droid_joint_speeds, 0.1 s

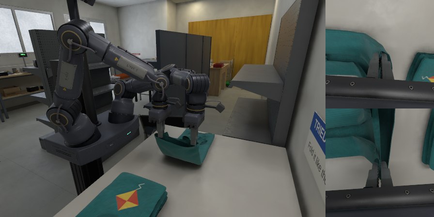R joints -26 36 -2 96 -20 59 37, 450 -52 954, 0 0 -100, 0 -100 0, 4. L joints -8 73 54 48 -64 89 -131, 593 -52 954, 1 -7 -100, 3 -100 7, 4. Torso joints 503. Base. Camera 770 -631 1302, -44 83 -33, 89 46 -3

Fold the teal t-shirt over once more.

[-0.19, 0.09, 0.06, -0.23, 0.05, 0.20, 0.16, 0.94, 0.28, -0.22, 0.06, 0.20, 0.14, 0.02, -0.04, 1.00, 0.000, 0.000, 0.000, 0.00]
